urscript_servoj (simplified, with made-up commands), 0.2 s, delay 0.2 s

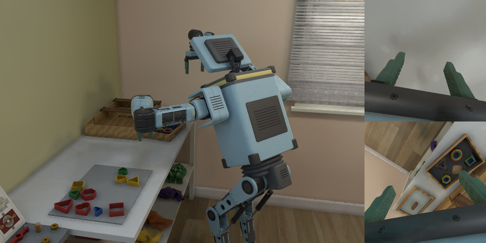R joints 145 3 -71 73 -67 116 -100, 432 20 411, 0 0 -100, 0 100 0, 110. L joints 86 90 -59 126 90 -89 41, 360 425 98, 0 -1 -100, -8 100 -1, 68. Torso joints 399. Base. Camera -1164 1330 841, 75 -57 -35, -60 -80 1
right: servoj([2.5372, 0.0573, -1.2461, 1.2722, -1.1638, 2.0159, -1.7518])
right: rq_move(0)
left: servoj([1.5002, 1.5696, -1.0375, 2.2072, 1.5649, -1.5553, 0.7174])
left: rq_move(97)
set_torso([0.399])
set_base([0.000, 0.000, 0.0000])

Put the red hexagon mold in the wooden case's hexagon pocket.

right: servoj([2.5379, 0.0568, -1.2461, 1.2712, -1.1641, 2.0166, -1.7523])
left: servoj([1.5193, 1.8597, -1.1647, 2.1316, 1.6442, -1.4073, 0.4060])
